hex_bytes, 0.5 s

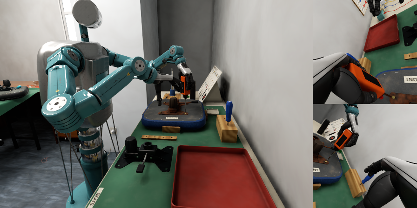R 48 225 767, 29 94 18, 79 -34 50, 96, tips 15 -12 123, 23 106 124, 6 106 125. L 154 249 1026, 0 100 1, -49 -1 87, 36, tips 15 -22 124, 20 -72 125, 4 -73 125. Base. Camera 492, -2 32 95, 100 5 0

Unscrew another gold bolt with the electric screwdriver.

8008008008008008000008008008008008008008008008008027FD871800800800C7A800800800800800800800800800800800800
